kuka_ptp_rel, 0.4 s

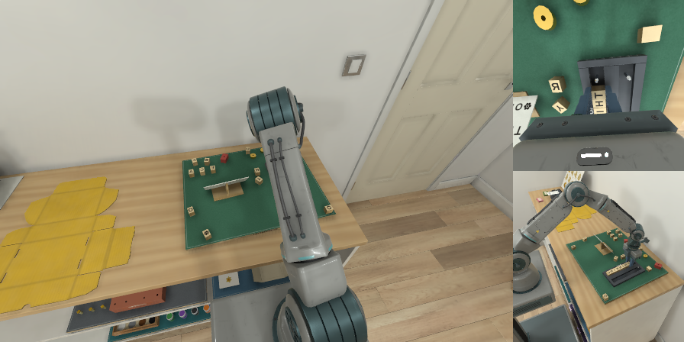R joints -6 51 -24 85 26 52 -31, 635 -83 45, -3 3 -100, 8 -100 -4, 25. Torso joints 506. Base. Camera 2 134 718, 68 -14 -72, -20 -98 0

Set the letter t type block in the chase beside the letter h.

PTP_REL {A1 -1.59, A2 0.22, A3 -0.97, A4 0.57, A5 -1.01, A6 -1.08, A7 1.51}
GRIP(35.9)
